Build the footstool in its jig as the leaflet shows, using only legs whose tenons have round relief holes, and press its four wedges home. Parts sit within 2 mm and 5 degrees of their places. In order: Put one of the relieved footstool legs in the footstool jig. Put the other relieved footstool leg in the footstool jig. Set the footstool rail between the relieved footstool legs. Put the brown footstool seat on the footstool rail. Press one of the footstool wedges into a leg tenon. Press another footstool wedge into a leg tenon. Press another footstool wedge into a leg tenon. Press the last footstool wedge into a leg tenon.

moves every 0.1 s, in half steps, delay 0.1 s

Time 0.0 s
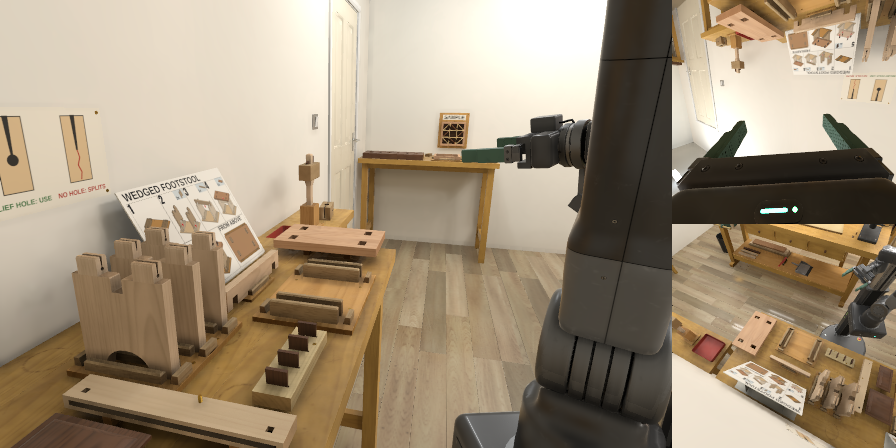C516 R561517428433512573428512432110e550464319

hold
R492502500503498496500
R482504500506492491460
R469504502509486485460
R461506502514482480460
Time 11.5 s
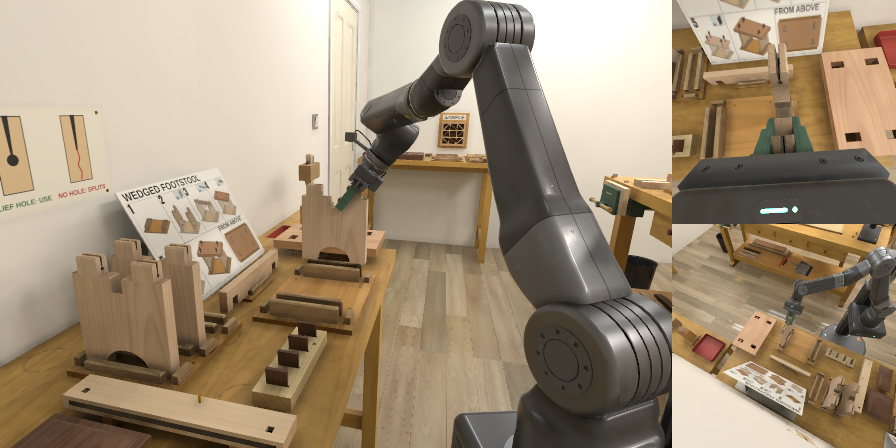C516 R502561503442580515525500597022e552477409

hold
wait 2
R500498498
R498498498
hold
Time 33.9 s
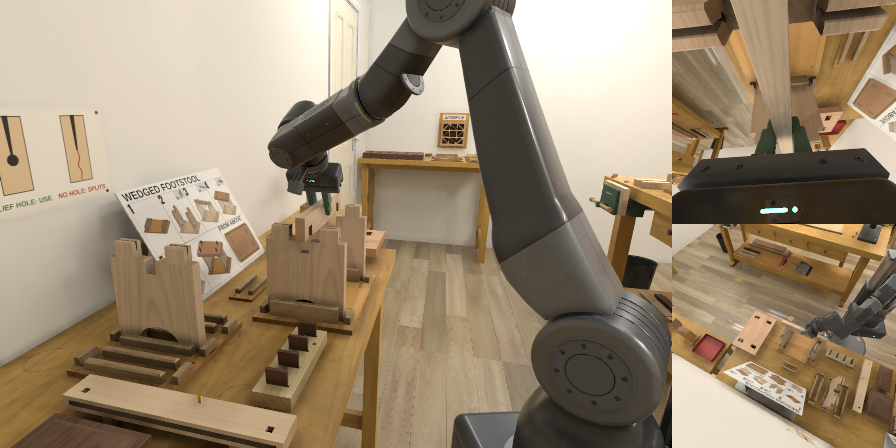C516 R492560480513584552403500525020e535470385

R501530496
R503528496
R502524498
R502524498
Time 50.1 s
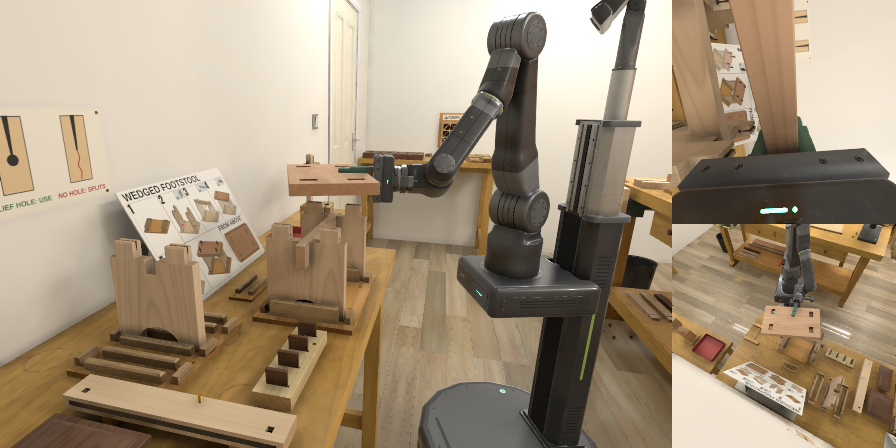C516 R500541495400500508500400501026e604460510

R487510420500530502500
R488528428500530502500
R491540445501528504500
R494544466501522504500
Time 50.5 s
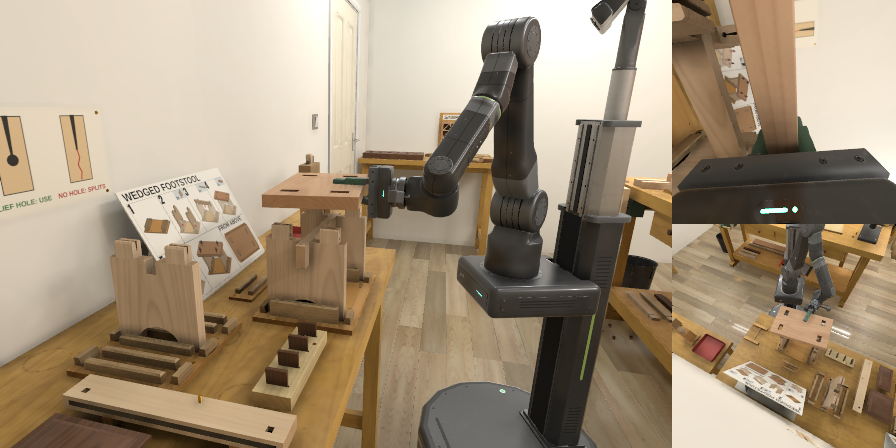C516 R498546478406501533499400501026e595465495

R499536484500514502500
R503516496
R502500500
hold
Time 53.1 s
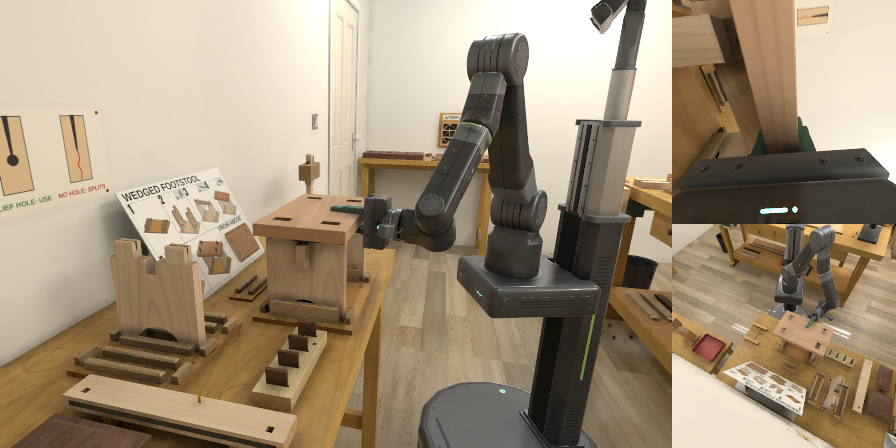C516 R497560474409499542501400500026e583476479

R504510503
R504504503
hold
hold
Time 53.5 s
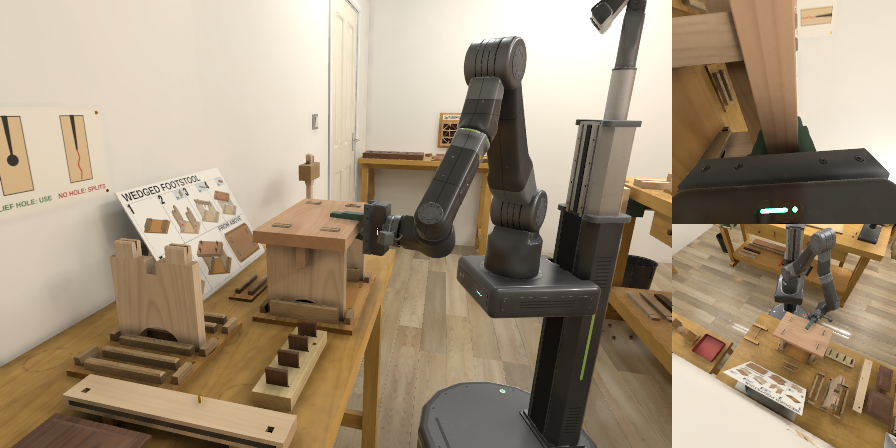C516 R497563474409500542500400500026e582477477

R502496502502500502500
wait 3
R502498502500500500517
hold
hold
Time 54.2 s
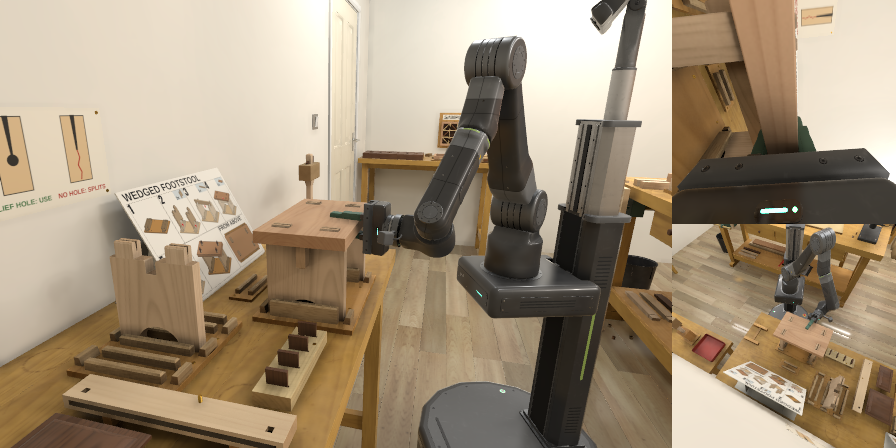C516 R497563474409500542500400500026e582478477

hold
hold
hold
R511500498
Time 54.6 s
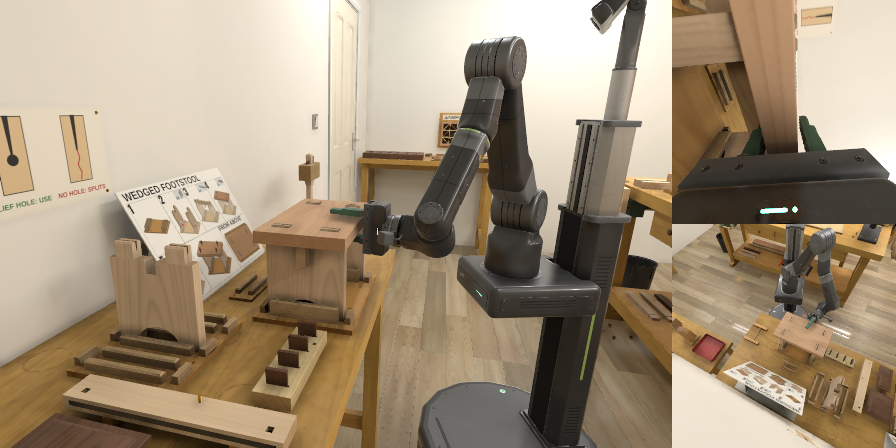C516 R497563474409500542500400500043e582477477

R531502488498502502500
R552502474494504501500
R574500458490508500500
R582498449486508499487
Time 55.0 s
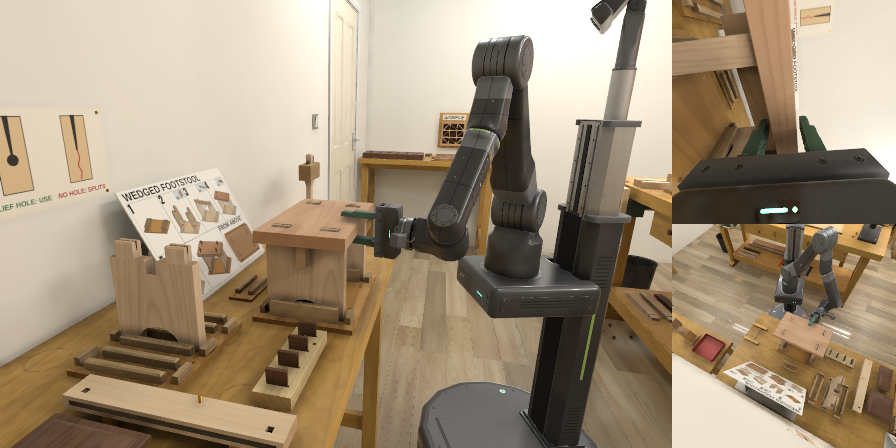C516 R508563468410501544500400504043e587477474

R576502448480508498500
R559506451474508497500
R538512454470510496500
R516516458466510495500
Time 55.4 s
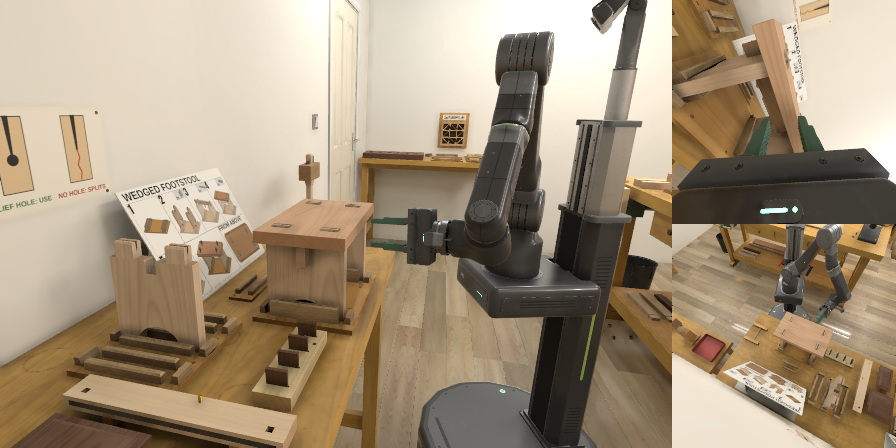C516 R520564458413510548499402519030e594476471

R502522460464508497500
R491524462464508499500
R485524462464510499500
R483524464462510498500
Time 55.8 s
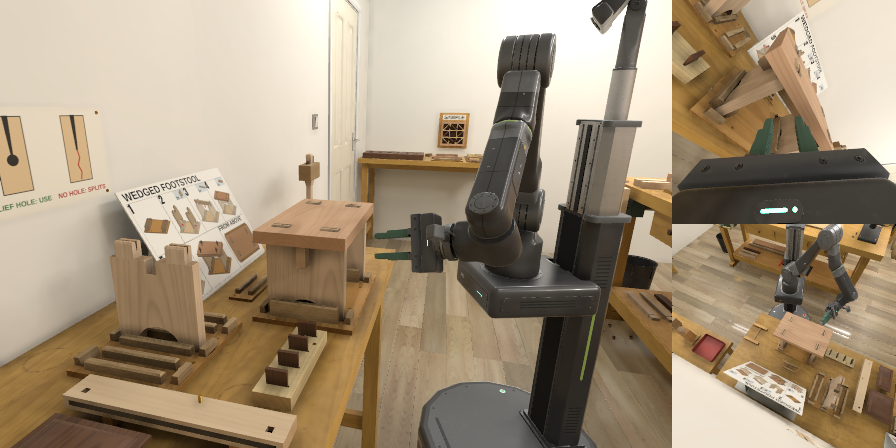C516 R520569449417525550500411545030e594477469

R481526464462508498500
R478524465463508501500
R476524467463510501500
R474524464463510501500
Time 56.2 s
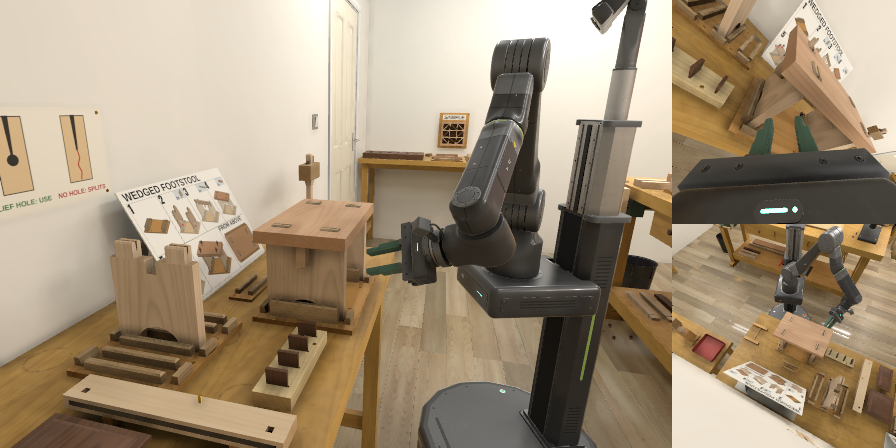C516 R515575440420539547504427568030e590479467

R472524464463510501500
R470524467464510499500
R469524469464508499500
R469522469464508499500
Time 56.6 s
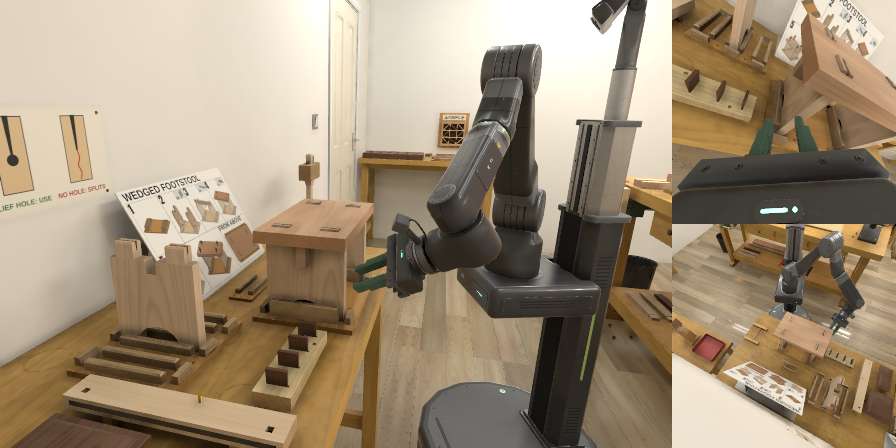C516 R509581432424551541511448585030e586482466

R467522473464510499500
R464524475464510499500
R462524478464510499500
R463524480464510497500
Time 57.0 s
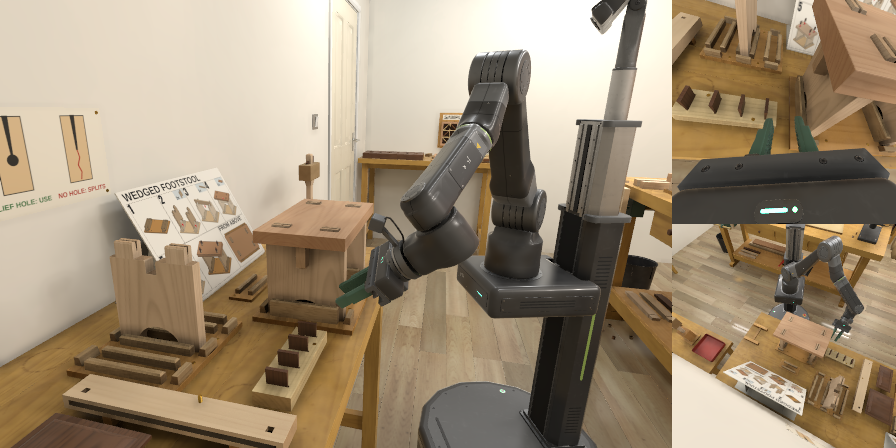C516 R501586426427561531518473595030e580485466

R462528486464510495500
R467526493468508496500
R474520497476504497500
R485514501486502499500
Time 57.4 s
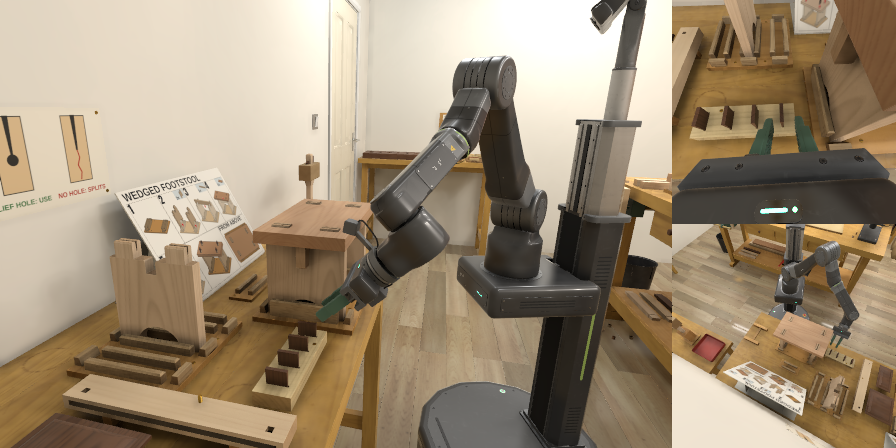C516 R493592423431570520524496597030e574488468

R495506503494502499500
R500500502
hold
hold
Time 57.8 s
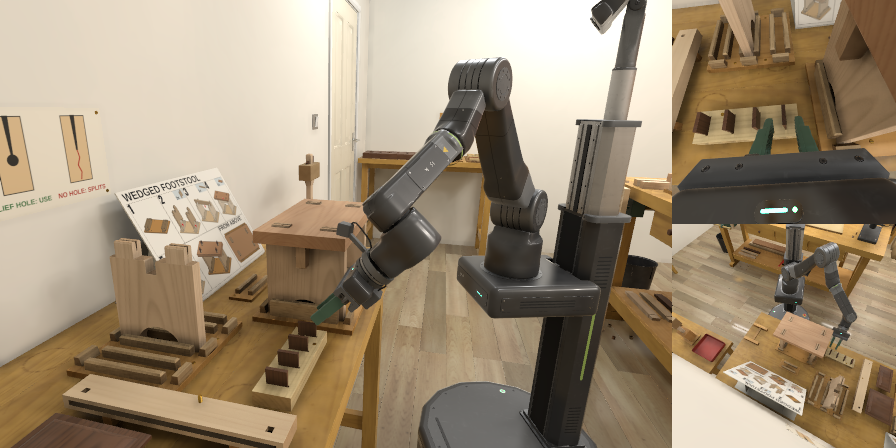C516 R491594423432571518525500597030e572488469

hold
hold
R502498500
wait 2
R491508504
R480520508
R473524511
R474522509502498500500
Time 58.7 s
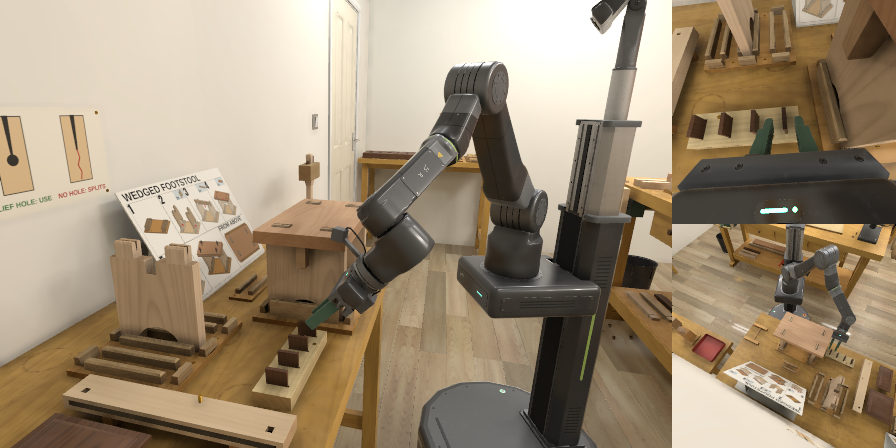C516 R488597424432571518525500597030e570490468

R478520508
R487514506
R495506505
hold
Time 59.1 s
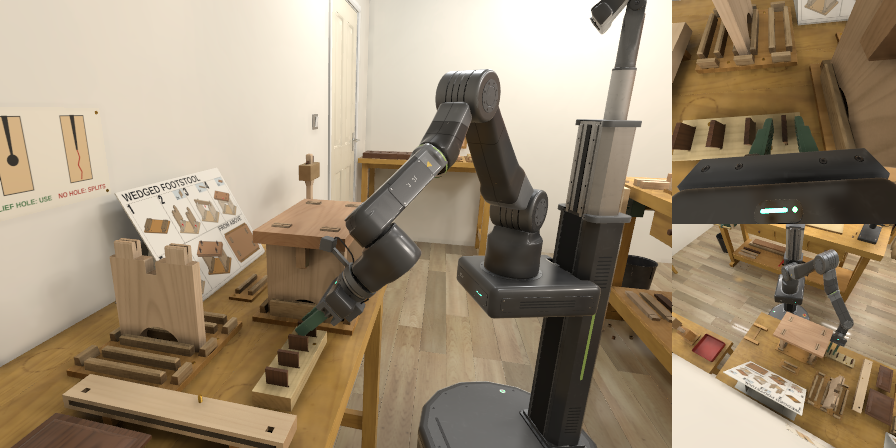C516 R484602425432571518524499597030e566494468

R502498502
R502498502500500500470
hold
hold
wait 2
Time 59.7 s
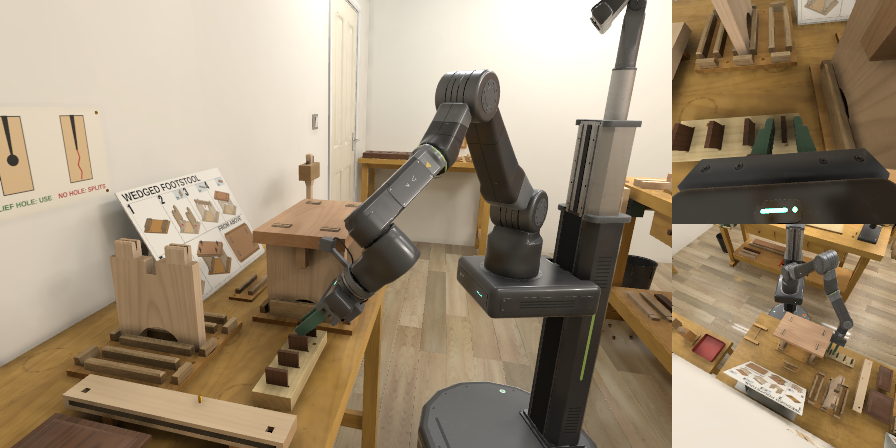C516 R483602425432571518524499597015e566494468

hold
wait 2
R502476500
R500458498
R496458487497504504500
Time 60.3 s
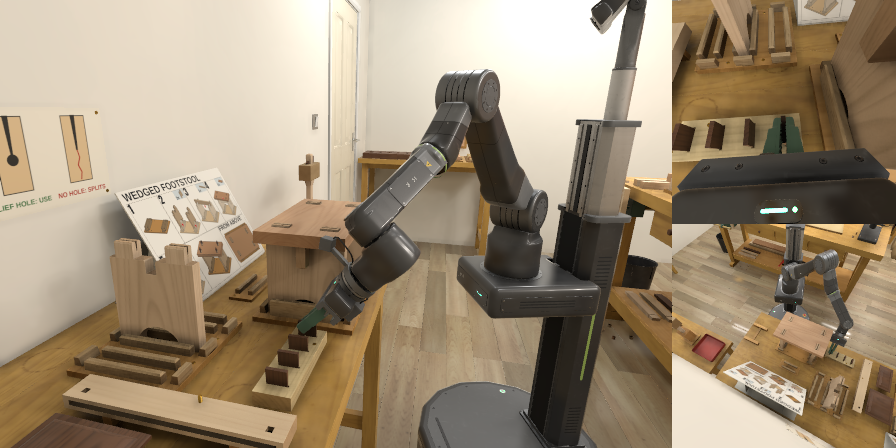C516 R483600425432571518524499597005e566493468

R489466475496510507500
R485456471498512508500
R484438476501510504500
R485418493500506498500
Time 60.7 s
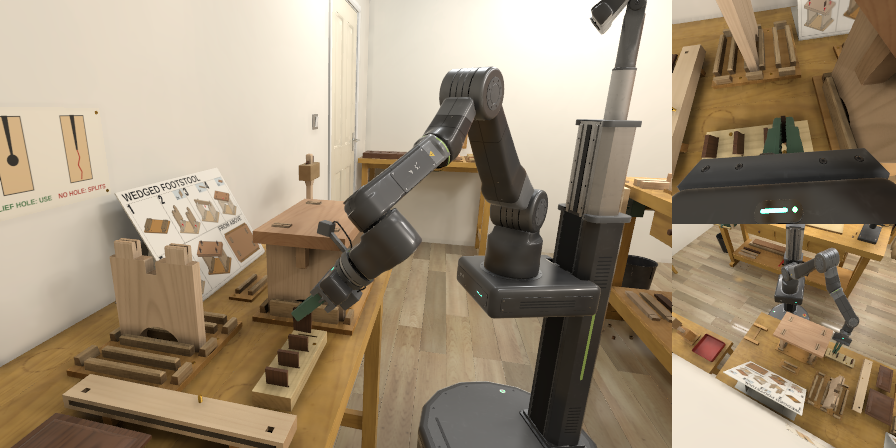C516 R481591420430569521530502595005e568493467

R488402510501504496500
R491396525499500496500
R493398533
R495402546498496498500
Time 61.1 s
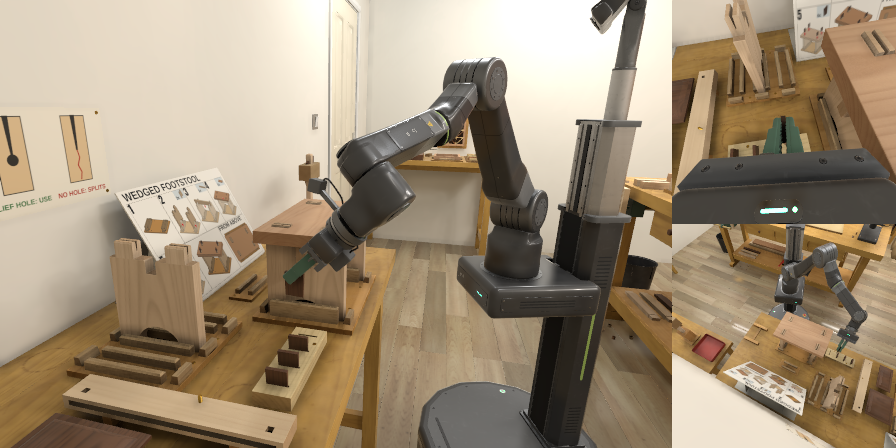C516 R478568422433570523533501595005e572484475

R497408555
R499418567500496500500
R500430580500496500500
R502446592
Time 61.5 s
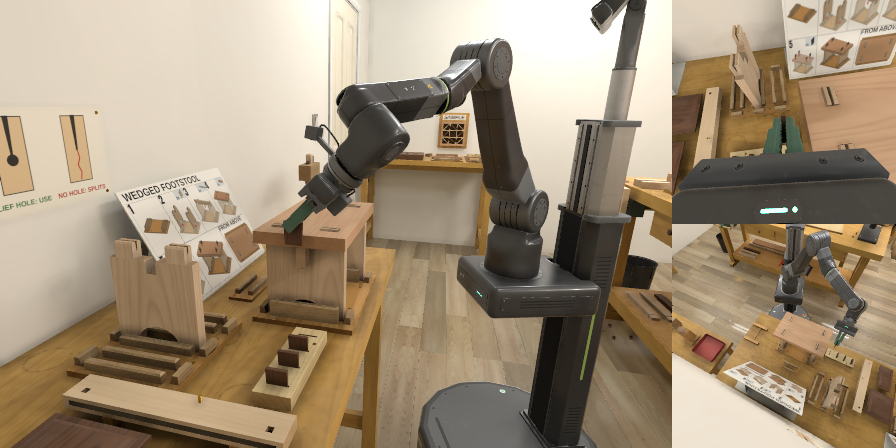C516 R477551432433571521530501595005e577476485

R505460599500498500500
R508472604
R510480606500498498500
R509488608
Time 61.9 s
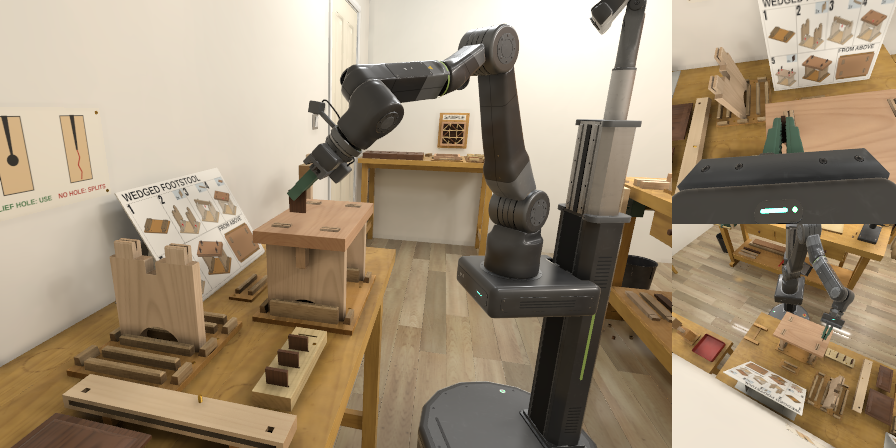C516 R478542453432571519528501596005e585468499

R511494608502500500500
R512496606
R512498606
R512504606
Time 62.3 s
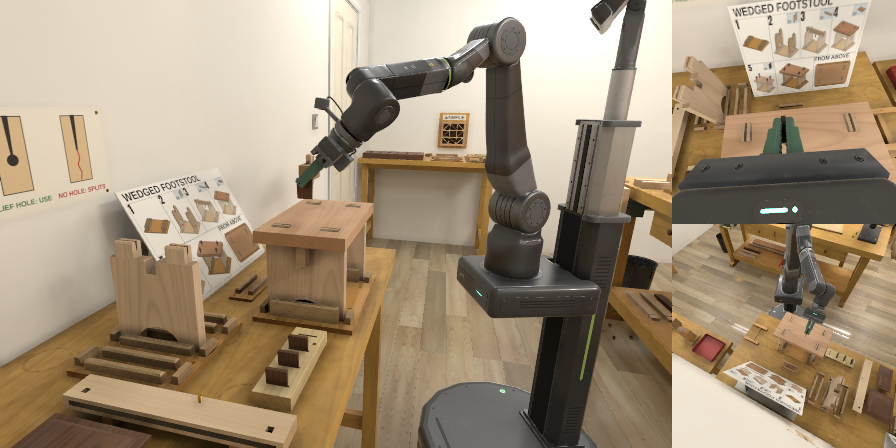C516 R479541477432571519527500596005e593462510

R514508605
R513514598
R511522586500498500500
R507528558
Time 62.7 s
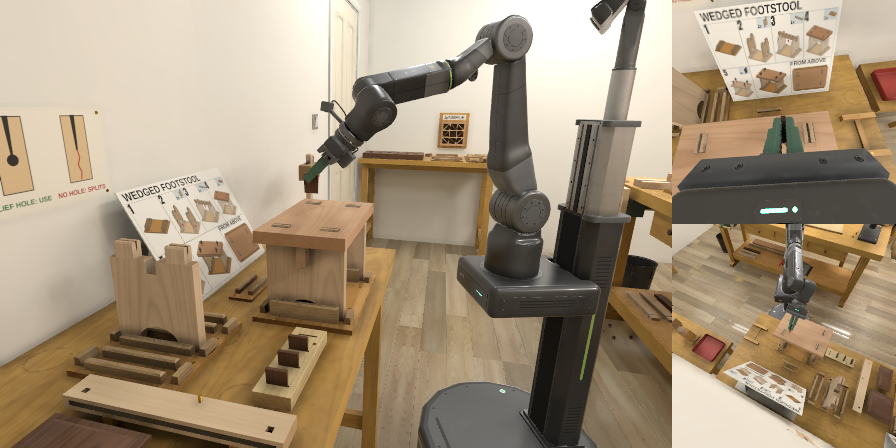C516 R482543500432571519527500596005e600460518

R504528531500498500500
R504518513
hold
hold
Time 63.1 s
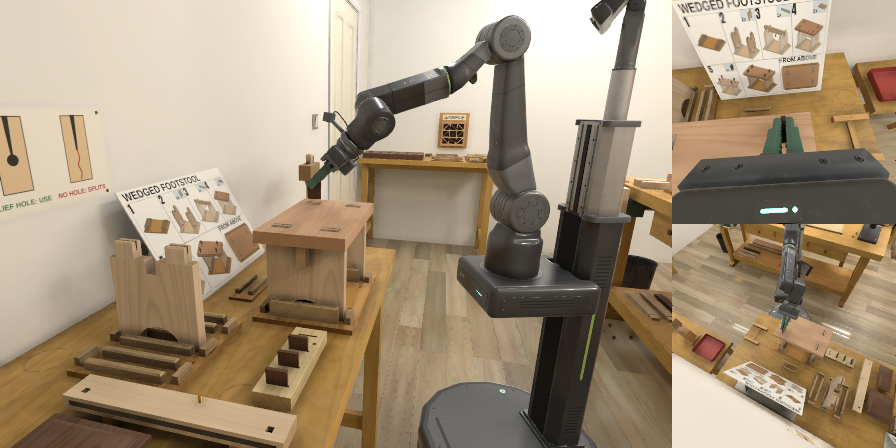C516 R483548508432571518526500597005e600460521

hold
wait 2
R500498498
hold
hold
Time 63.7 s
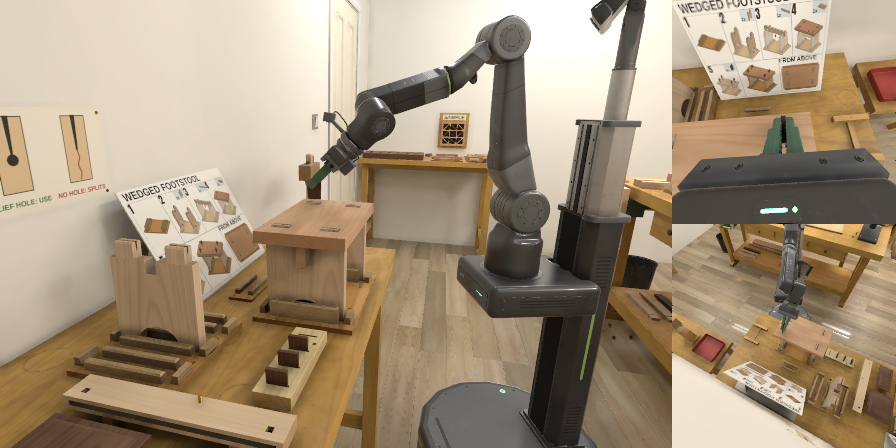C516 R483548508432571518526500597005e600460521

hold
R500506500500498500500
R500512500498496500500
R502516500
R502520500
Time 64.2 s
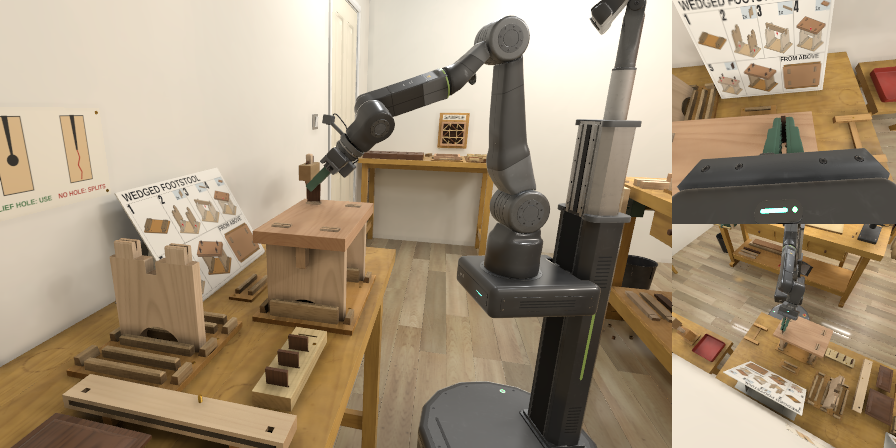C516 R482551508432572516524501597005e599460521

R502524498
R502526498
R502526500
R502526500
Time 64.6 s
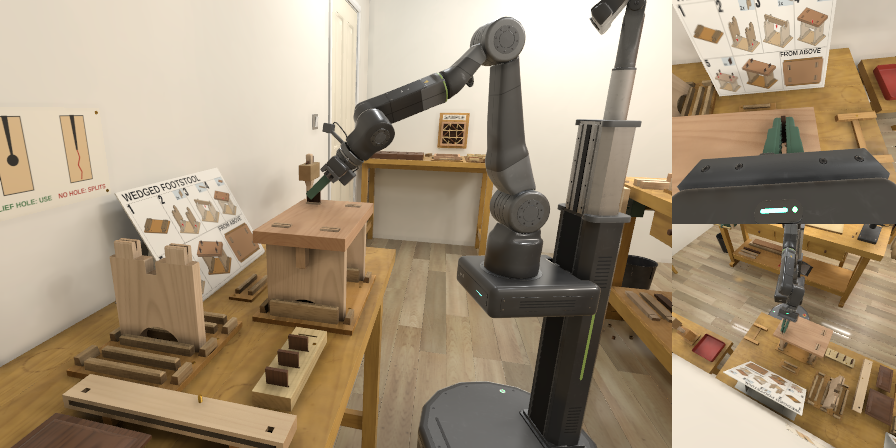C516 R482555508431571516524501597005e597461521

R502526500
hold
R502518500
R502510500
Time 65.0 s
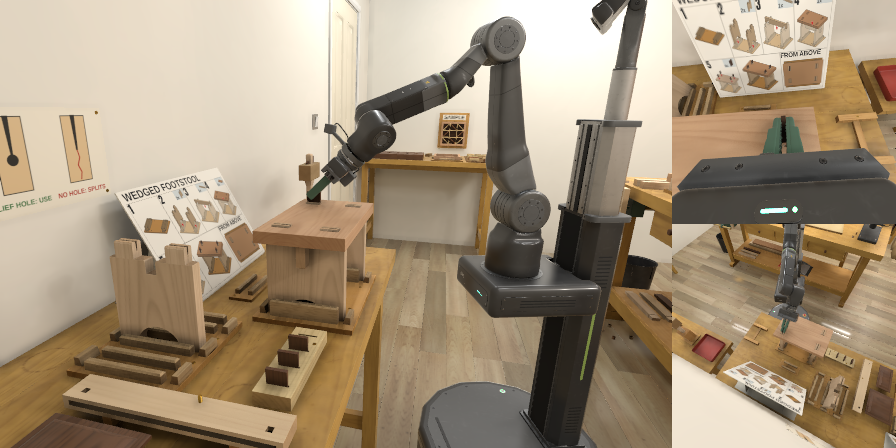C516 R483555508431570516524501597005e597461520

R502508500
hold
R502508500500500498500
hold
hold
R500500500500500500500
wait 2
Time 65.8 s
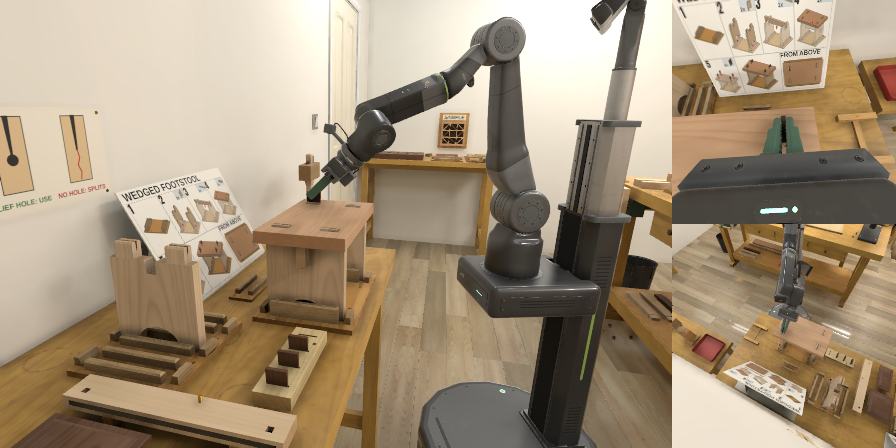C516 R482555508431571516524501597005e597461520

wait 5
R502500500500500500524
hold
hold
hold
R500498500
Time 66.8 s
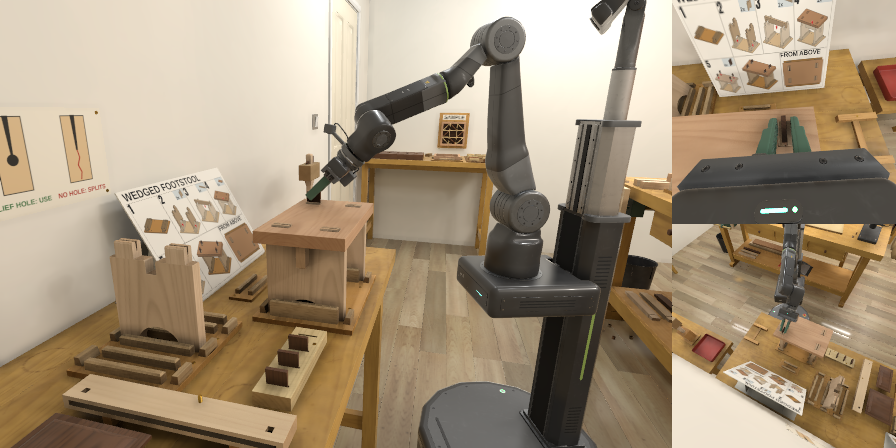C516 R483555508431571516524501597029e597461520

hold
hold
R507488497
R512472490502502498500
R517456475
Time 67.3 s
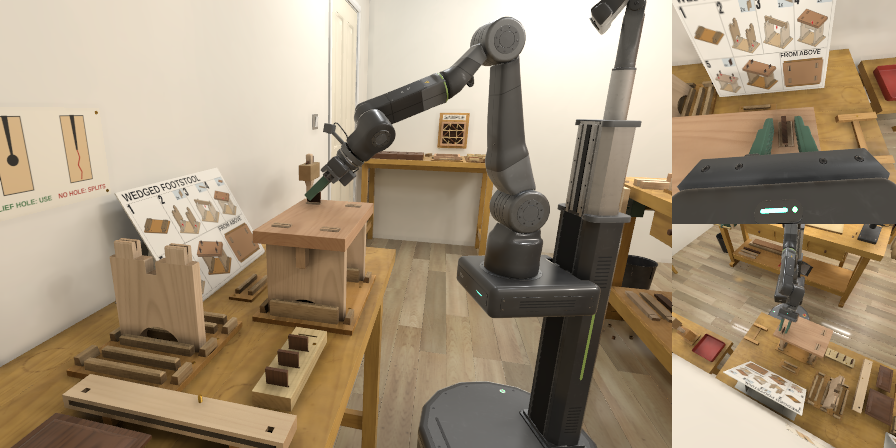C516 R483554508431571516524501597029e598460520

R517448456502502498500
R515454436
R512468417502500498500
R511486404
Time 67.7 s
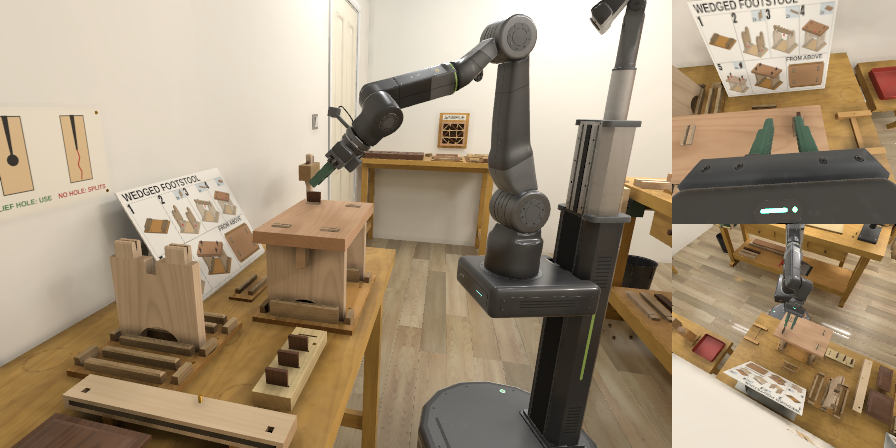C516 R486544498432571518525499597029e603459519

R508500398501500496500
R505506395
R504510397500500498500
R504512397500500498500
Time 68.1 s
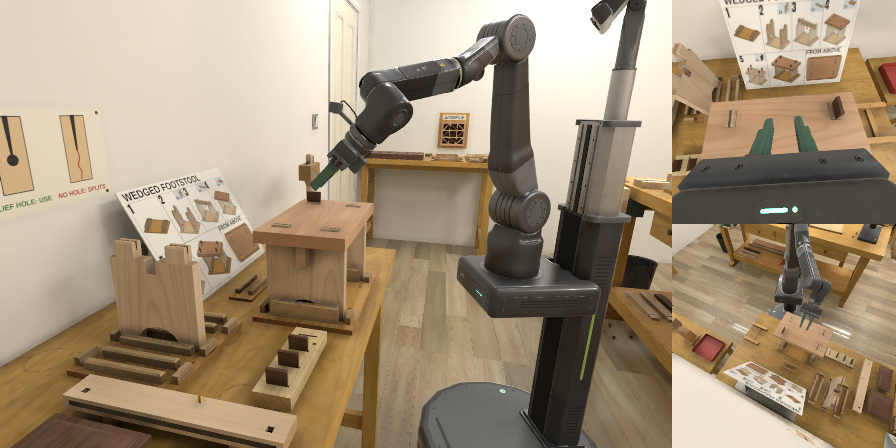C516 R487543476434572519525497597029e598461511

R504512399501500496500
R504514399
R504518399500500498500
R503524401
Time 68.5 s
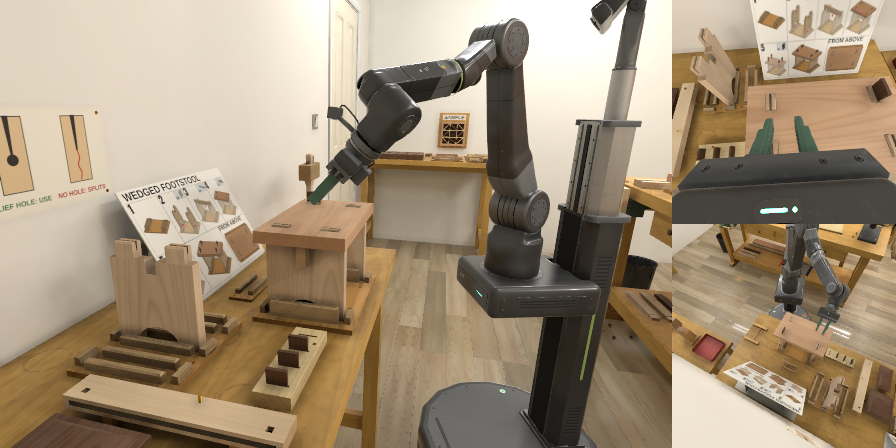C516 R488546453435574520526496597029e590466500

R503532403
R504542407
R507552414
R509566426498498500500
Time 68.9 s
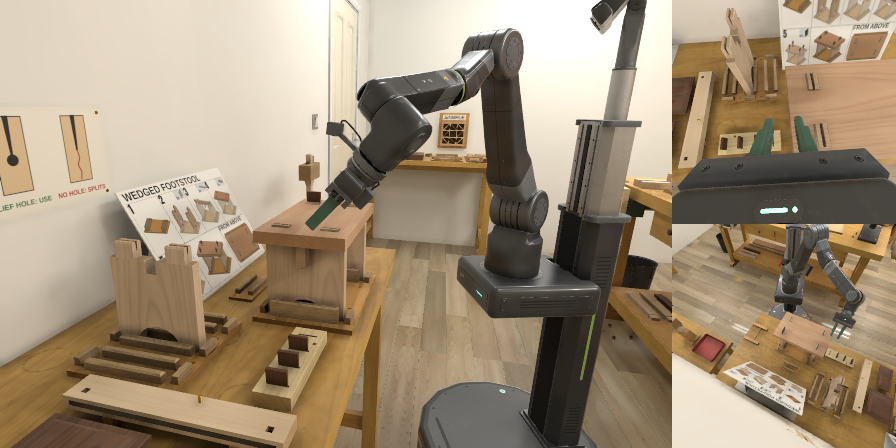C516 R489554431436574521526495596029e582473485

R508578438
R508586451498498500500
R508592459496498499500
R504594470
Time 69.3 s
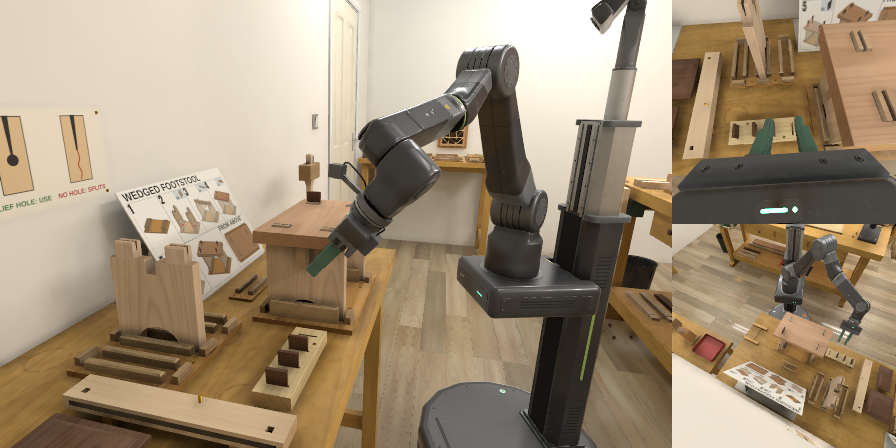C516 R490571416436574520525496597029e576483473

R496590477496498499500
R491574484
R487552495
R489528502
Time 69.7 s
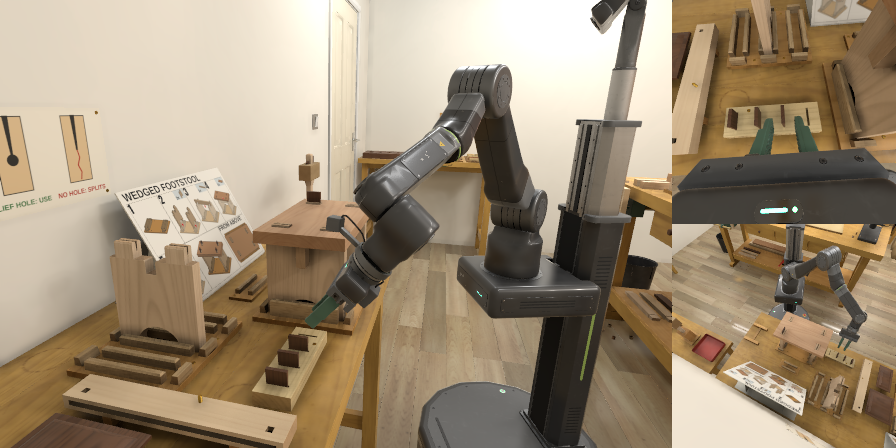C516 R489590411437575518524498597029e570493465

hold
hold
hold
hold
hold
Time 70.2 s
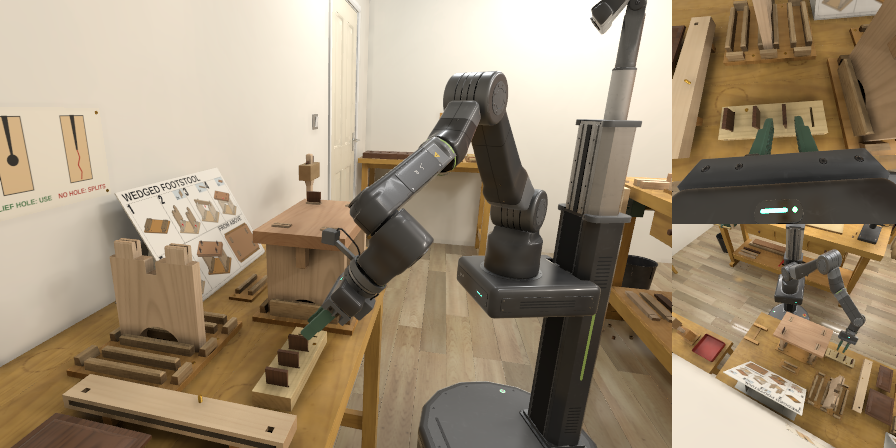C516 R488594411437575517524498597029e569495464

hold
hold
R502496502
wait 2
R499500504
R491508506
R482518509
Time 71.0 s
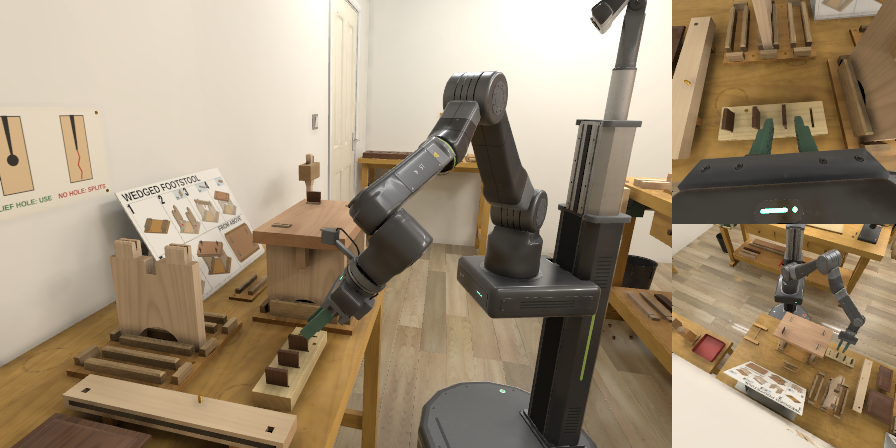C516 R487594411436575517524498597029e569495464

R476524509500502500500
R476524509
R480520508
R487514506
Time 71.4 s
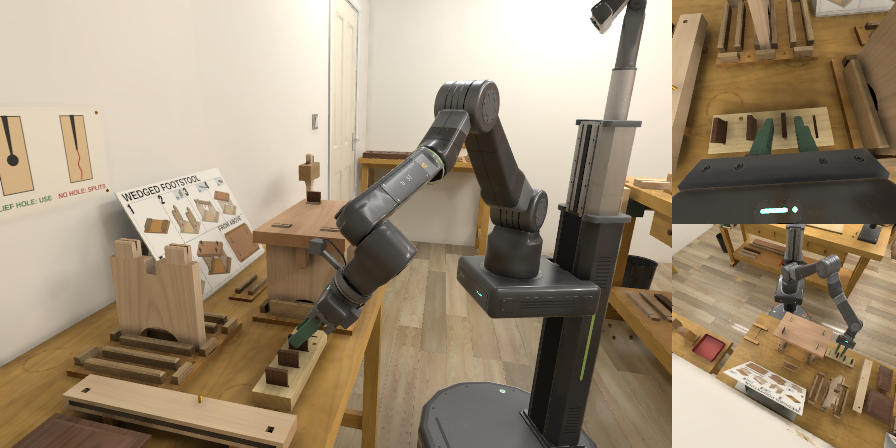C516 R482600413437575518525498597029e565499463

R495506503
hold
R502498502
R502498502498500500470
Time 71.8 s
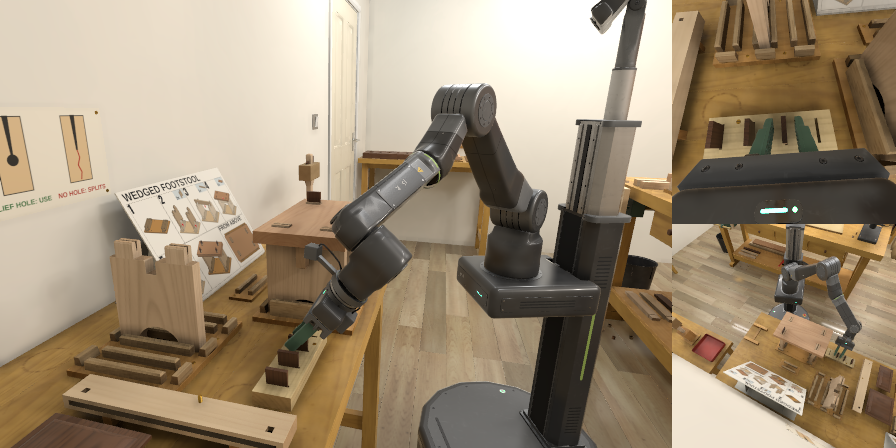C516 R480601413437575518525498597029e563501463

hold
hold
hold
hold
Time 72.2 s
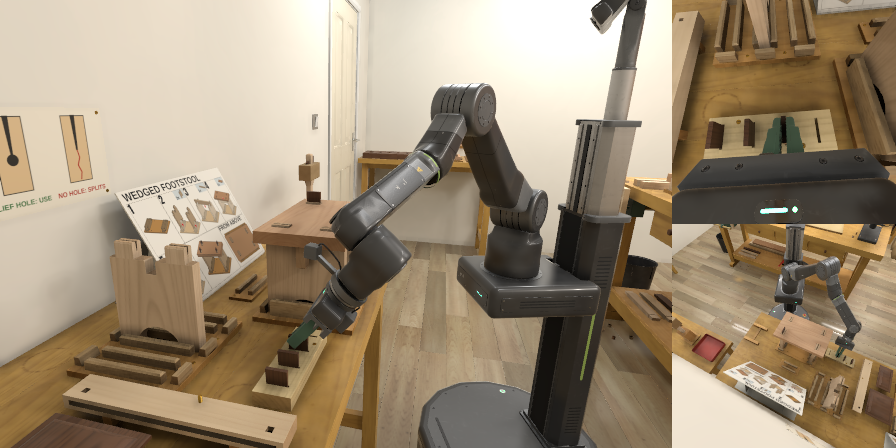C516 R480602413437576517525499597005e563500463

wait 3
R502476502
R502450502
R503424507
R504410511
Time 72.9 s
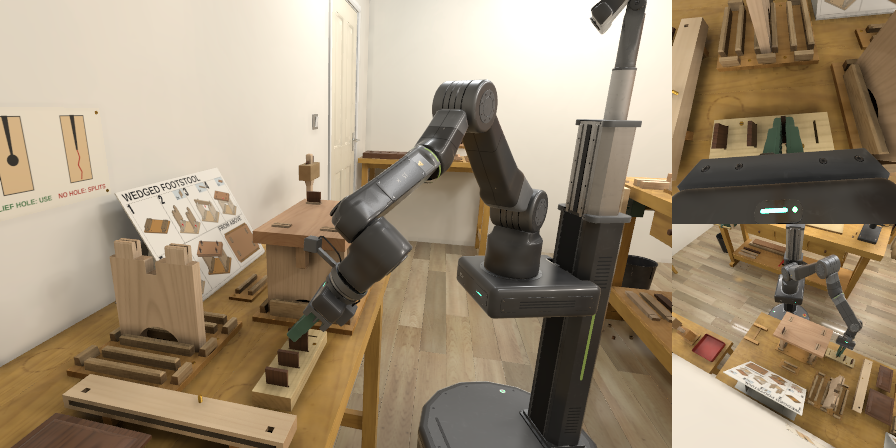C516 R480596413437576517525499597005e564498465

R506400520500502500500
R509398526
R510398533500502500500
R513402539
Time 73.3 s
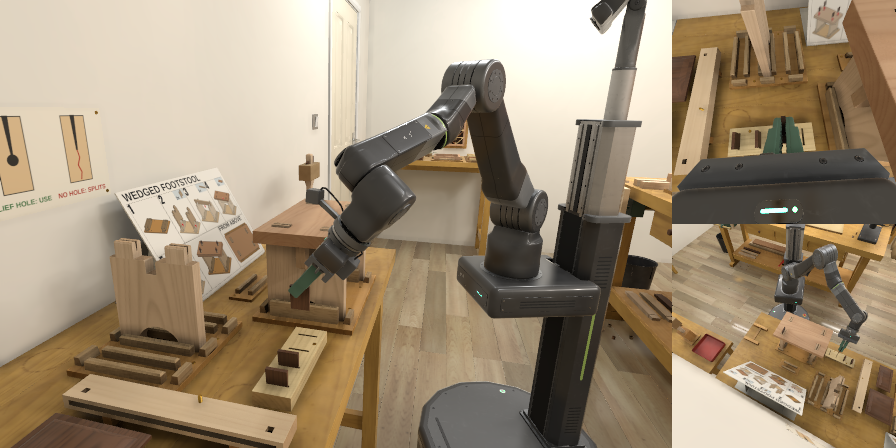C516 R481576417437576518526499597005e570488472

R515406546
R518410554
R519420567
R523432578498500502500
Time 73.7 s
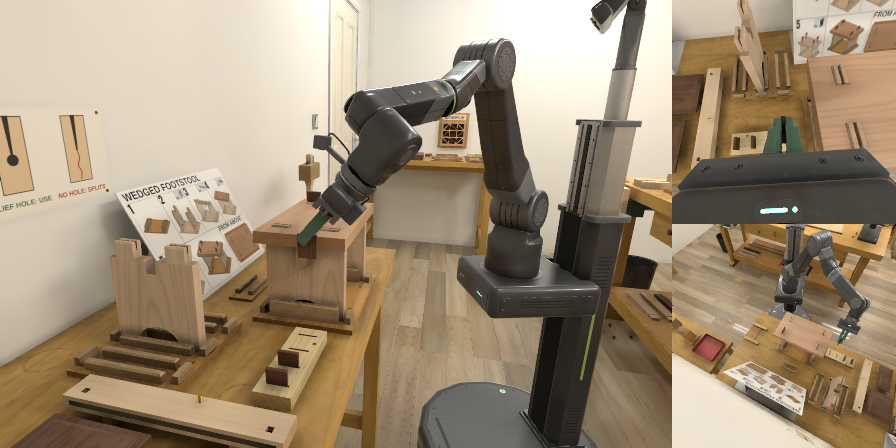C516 R484555426437576518526499597005e578477483

R528448587
R530462594
R530476598
R531484602500498500500
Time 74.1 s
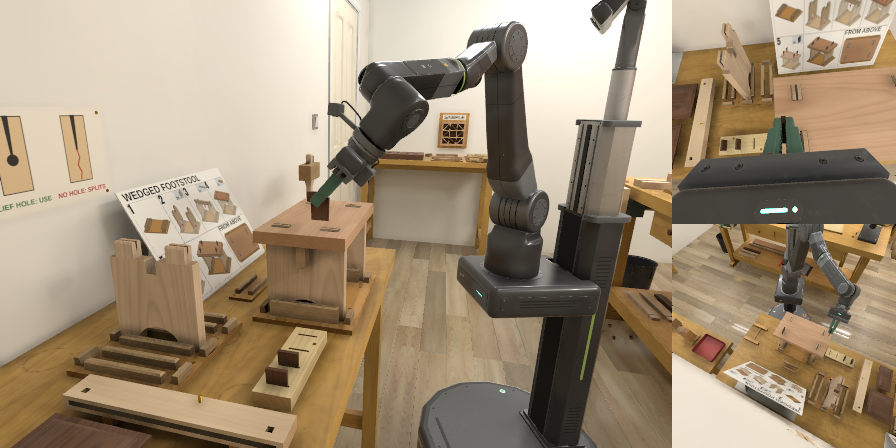C516 R490544445436575517526500597005e589466497

R533490602
R533492602
R533496602
R533498600500502498500
